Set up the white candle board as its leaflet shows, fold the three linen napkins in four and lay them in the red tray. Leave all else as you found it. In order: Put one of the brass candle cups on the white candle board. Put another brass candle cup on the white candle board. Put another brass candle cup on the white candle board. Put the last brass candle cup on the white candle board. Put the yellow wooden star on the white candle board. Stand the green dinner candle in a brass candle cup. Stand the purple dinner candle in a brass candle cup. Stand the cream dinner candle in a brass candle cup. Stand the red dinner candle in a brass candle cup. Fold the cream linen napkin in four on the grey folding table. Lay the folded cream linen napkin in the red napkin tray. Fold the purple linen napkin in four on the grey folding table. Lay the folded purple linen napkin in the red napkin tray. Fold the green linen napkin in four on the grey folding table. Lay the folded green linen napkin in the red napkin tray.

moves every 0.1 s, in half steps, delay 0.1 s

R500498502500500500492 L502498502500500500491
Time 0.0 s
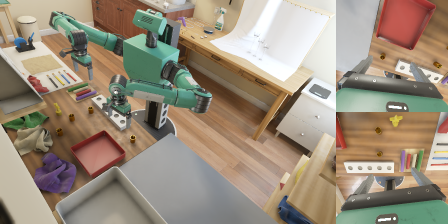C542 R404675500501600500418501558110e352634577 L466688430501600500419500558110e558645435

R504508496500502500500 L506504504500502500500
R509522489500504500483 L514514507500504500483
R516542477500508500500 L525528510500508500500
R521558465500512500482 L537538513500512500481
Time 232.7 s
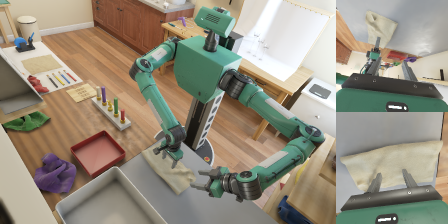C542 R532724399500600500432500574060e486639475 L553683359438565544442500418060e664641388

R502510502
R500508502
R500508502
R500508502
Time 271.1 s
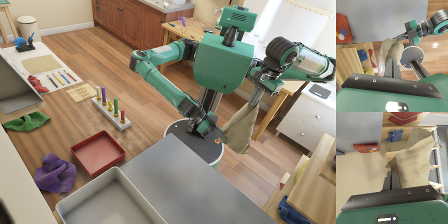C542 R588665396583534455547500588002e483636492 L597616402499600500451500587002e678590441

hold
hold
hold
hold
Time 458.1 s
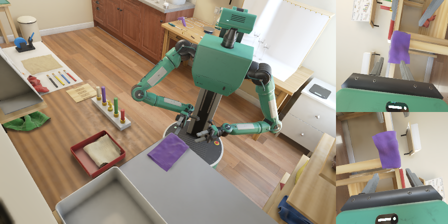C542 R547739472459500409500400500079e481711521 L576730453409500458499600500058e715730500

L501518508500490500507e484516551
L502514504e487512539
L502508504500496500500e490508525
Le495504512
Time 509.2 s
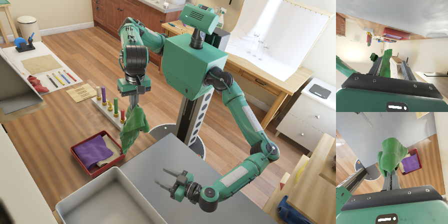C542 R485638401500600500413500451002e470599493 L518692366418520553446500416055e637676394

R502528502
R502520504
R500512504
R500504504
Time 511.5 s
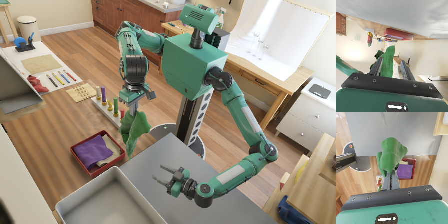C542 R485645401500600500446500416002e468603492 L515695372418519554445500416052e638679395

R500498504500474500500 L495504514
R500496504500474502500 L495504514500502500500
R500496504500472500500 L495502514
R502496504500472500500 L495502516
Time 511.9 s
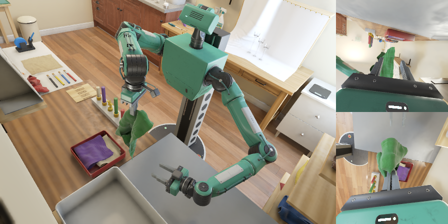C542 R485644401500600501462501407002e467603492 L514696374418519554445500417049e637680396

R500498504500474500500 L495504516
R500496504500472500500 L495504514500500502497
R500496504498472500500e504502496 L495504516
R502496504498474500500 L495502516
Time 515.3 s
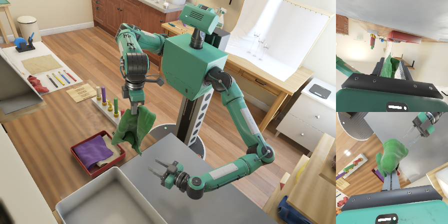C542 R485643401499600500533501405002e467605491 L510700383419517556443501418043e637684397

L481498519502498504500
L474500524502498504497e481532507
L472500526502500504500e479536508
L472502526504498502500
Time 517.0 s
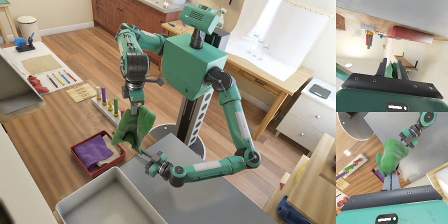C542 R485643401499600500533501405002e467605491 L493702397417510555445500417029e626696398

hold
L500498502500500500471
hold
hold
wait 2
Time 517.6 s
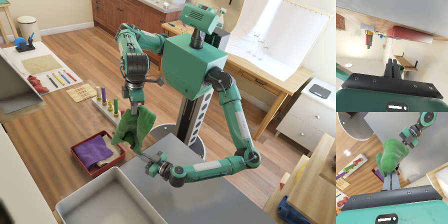C542 R485643401499600500533501405002e467605491 L493702397417510555445500417002e626696398

hold
hold
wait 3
L504498500500500500510
L510500497500500500519
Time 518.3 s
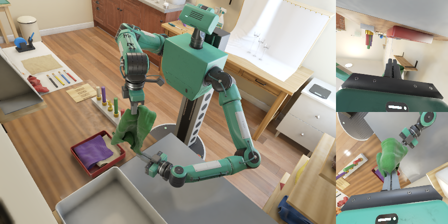C542 R485643401499600500533501405002e467605491 L492702397417510555445500417002e626696398

L519500491
L523502490500500500511
L521502490
L517500489498500500504
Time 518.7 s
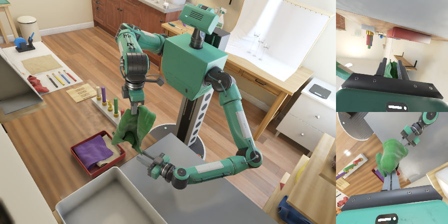C542 R485643401499600500533501405002e467605491 L496702395417510555445501417032e629695399

L513500493
L508500497
L504498500
hold
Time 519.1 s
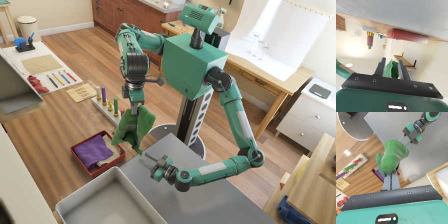C542 R485643401499600500533501405002e467605491 L499703393417510555445500417036e630694399

L502498504
hold
hold
hold
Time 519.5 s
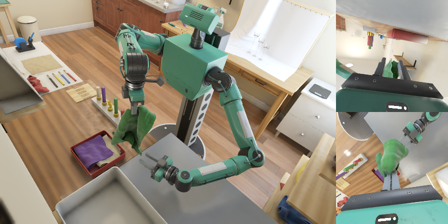C542 R485643401499600500533501405002e467605491 L499703393417510555445500417036e631694399

hold
L496498506
L491498507500500500495
L487498511
L485498515500500500497
L483498517
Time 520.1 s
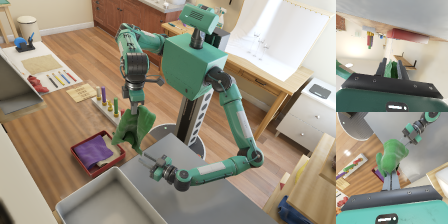C542 R485643401499600500533501405002e467605491 L497703394417510555445500417031e629695399

L483498515
L483498513
L487498511500500500496
L491500509
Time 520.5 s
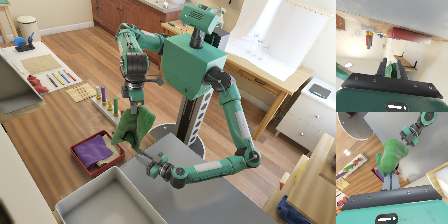C542 R485643401499600500533501405002e467605491 L494703397417510555445500417027e627696399

L493500508
hold
hold
hold
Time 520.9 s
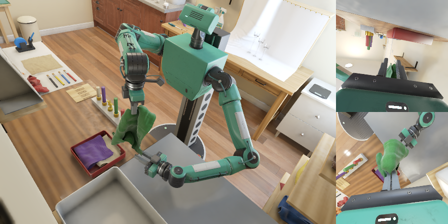C542 R485643401499600500533501405002e467605491 L492703398417510555444500417023e626697399

L500498504500500500492
hold
hold
hold
L502496502500500500493
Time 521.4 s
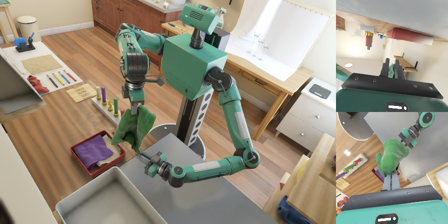C542 R485643401499600500533501405002e467605491 L492703398417510555444500417015e626697399

hold
L500498502
hold
L500498502498500500493
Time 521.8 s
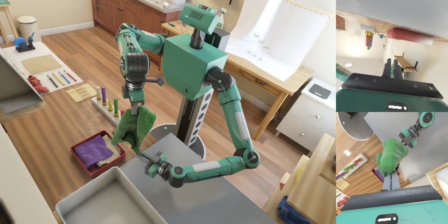C542 R485643401499600500533501405002e467605491 L492703398417510555444501417007e626697399

hold
hold
L500498504
hold
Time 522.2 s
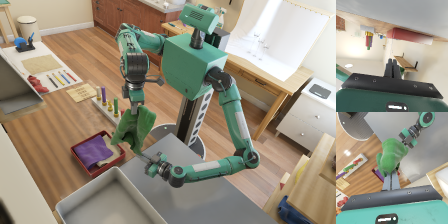C542 R485643401499600500533501405002e467605491 L492703398417510555444500417002e626697399

hold
hold
hold
hold
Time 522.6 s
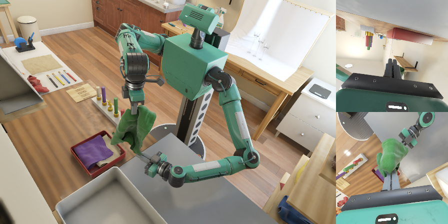C542 R485643401499600500533501405002e467605491 L492703398417510555444500417002e626697399

hold
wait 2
L504496500
L508496499
L512494495
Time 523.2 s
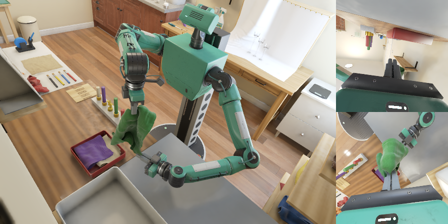C542 R485643401499600500533501405002e467605491 L492703398417510555444500417002e626697399

L515494493e506490496
L515494493500500500500
L512494495
L508496497
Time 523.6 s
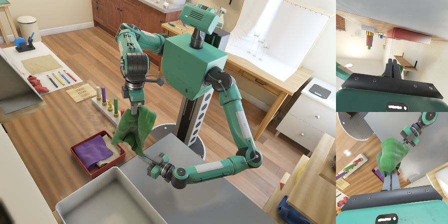C542 R485643401499600500533501405002e467605491 L495702396417510555445500417002e628695399

L506496498
hold
hold
hold
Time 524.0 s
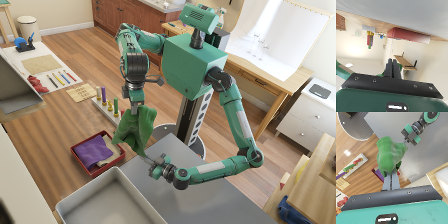C542 R485643401499600500533501405002e467605491 L497702395417510555445500417002e629694399

hold
hold
hold
hold
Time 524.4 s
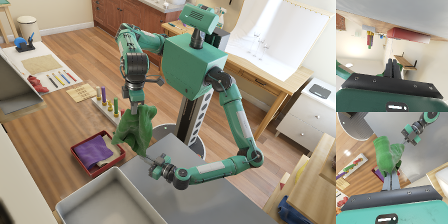C542 R485643401499600500533501405002e467605491 L497702395417510555445500417002e629694399

hold
hold
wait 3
L500500502
L500502502
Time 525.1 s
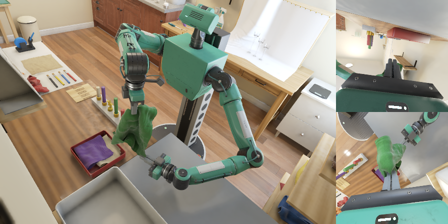C542 R485643401499600500533501405002e467605491 L497702395417510555445500417002e629694399

L502504502
L502506504
L500510504
L500510502
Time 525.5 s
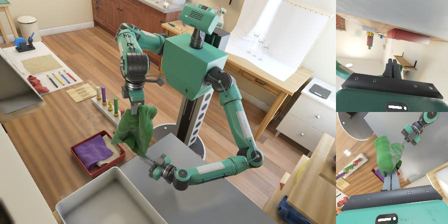C542 R485643401499600500533501405002e467605491 L497703395417510555445500417002e629695399

L500508502
L500506504
L500504504
hold
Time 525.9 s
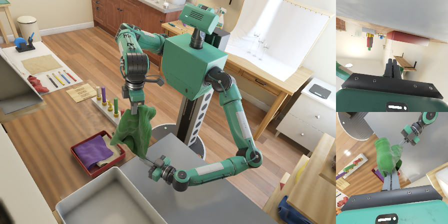C542 R485643401499600500533501405002e467605491 L497706395417510555445500417002e629696399

hold
hold
hold
hold
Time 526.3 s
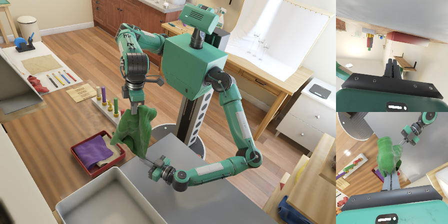C542 R485643401499600500533501405002e467605491 L497706395417510555445500417002e629696400

hold
hold
hold
R497496508500504500500 L502486502498504498500
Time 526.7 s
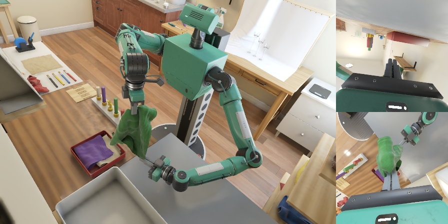C542 R485643401499600500533501405002e467605491 L497706395417510555445500417002e629696399

R497492510500512500500 L502470500496510496500
R495486514500520498500 L502452500492516493500
R493484516500526500500 L502440500491520491500
R491482517500528500500 L502434498489524491500
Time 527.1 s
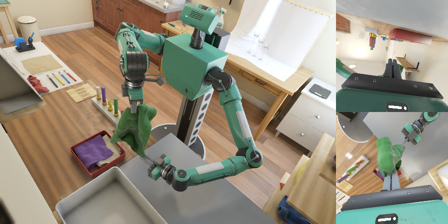C542 R484642402500600501524501403002e466604492 L497700394422514560439500421002e627692397

R493482519500530500500 L502430498491524491500
R493482519500530500500e497486510 L502428498491524489500
R493482518500530500500e499486510 L502428498489524489500
R493482518500530500500e499490508 L504430498489524491500
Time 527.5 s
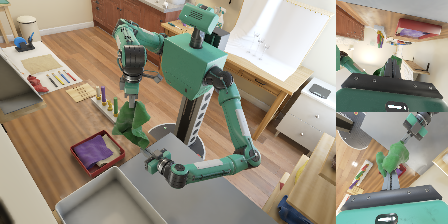C542 R482638405500600501502501400002e464601495 L498686393435525572426499433002e618685391

R491484517500530500500 L504430500489524491500
R491482517500530500500 L506430500487522489500
R493480518500532500500 L506430498485518489500
R493480519500532500500 L506430498481512489500e463448483
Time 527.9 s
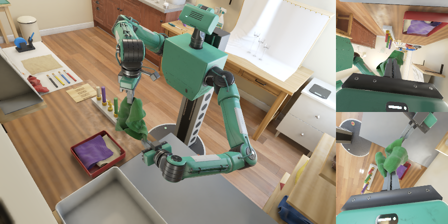C542 R480635408500600501479501402002e463598498 L499671392451536579415499447002e608676386

R493482519500530500500 L506430500477508486500e467440484
R493482518500530500500 L508430501477506486500
R493482518500530500500 L508432501475504488500
R491482517500530500500e499488510 L508432499475504488500
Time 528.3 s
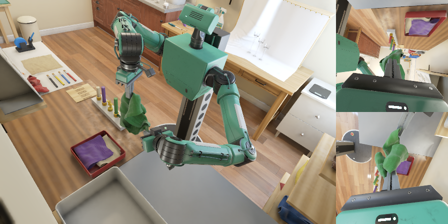C542 R479631411500600501456501410002e461595501 L500656391461553575411500454002e601664382

R491482517500530500500e501486512 L508432501475504488500
R493482518500530500500 L510432501475504488500
R493482518500530500500 L510432501477504488500
R495484516500526500500 L508440501479504488500e472434500
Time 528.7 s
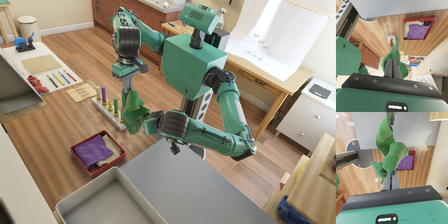C542 R477627414500600501436501423002e460592504 L502641390468570564410499456002e595651381

R495488514500522500500e500494506 L506450500481504491500e484434503
R495490512498518500500 L506462500486502493500e490446503
R497494508500512500500 L504474502492502495500e490466503
L502484502
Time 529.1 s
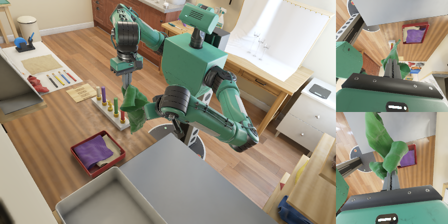C542 R475625417500600501424500435002e460590507 L504631390475581554409500458002e592638381

L500496502498500500500
R500498504
hold
hold
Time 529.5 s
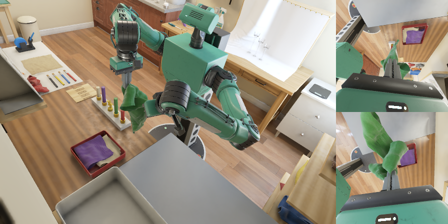C542 R475624416500600501423501437002e460589507 L504629389476582552409500458002e592636381

hold
R502498504498500500528 L502498504
hold
hold
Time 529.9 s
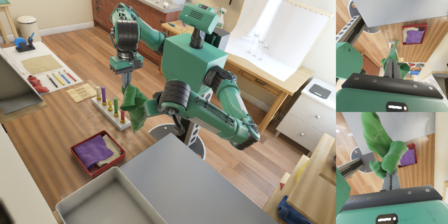C542 R475624417500600501423500437014e459589507 L504629389476582552409500458002e592636381

hold
hold
hold
R498498506500508500500 L500496504498504500500
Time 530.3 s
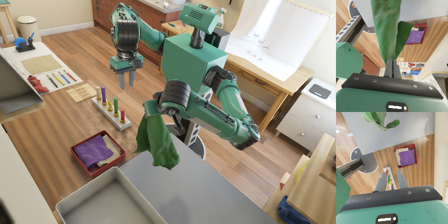C542 R475624417500600500423500437030e459589507 L504629389476582552409500458002e592636381

R493496508500516500503 L500494506496508500500e496484504
R491494511500522500500 L499492508494512500500e494472504
R489494515500528500506 L501488508492516501500e496470506
R489492515500534500500 L501488510490518501500e492466505
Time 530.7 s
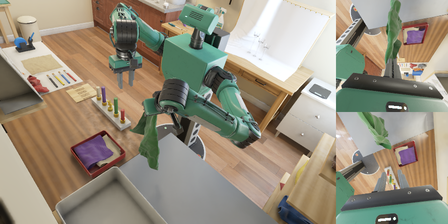C542 R474624417500600501416500445033e459588508 L504629390479583552407499463002e591632382

R487492515500536500503 L501488508490516499500e491466507
R487492515500534500500 L501486508490516499500e491464507
R487494515500534500500 L501488508490518501500e489466507
R487492515498536500500 L499488508490518501500e491466509
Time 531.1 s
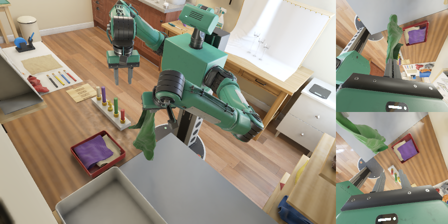C542 R471623420500600501405500469039e458587511 L504626391485587548403497476002e591625383

R489492515500536500505 L500488506490518499500e489466511
R489492515500534498500 L499486508490518499500e489466511
R489492513500534500500 L501488508490518499500e491466511
R489494513500536500500 L501488508490518501500e493466512
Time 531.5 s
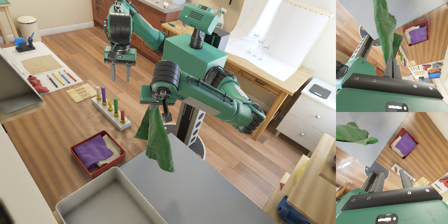C542 R469621422501600501400501496044e457584514 L504624392492590543401496490002e590617386

R491494513500536500505 L502488506490518501500e493464514
R491494511500534500500 L500488506490518499500e491464515
R491494511498534500500 L499488508492518499500e489470513
R489494511498536500500 L499488508492518499500e487478511
